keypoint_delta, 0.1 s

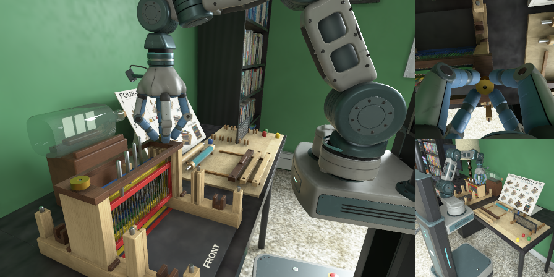R -103 185 555, 0 100 0, 96 0 29, 27, tips 0 -23 156, 23 0 157, 0 23 157, -23 0 157. Base. Camera 388, 1 33 94, 100 -2 0

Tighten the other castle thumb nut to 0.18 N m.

R500500500487501496514501505t500493501i506500500m500508500r492500500 B500500500
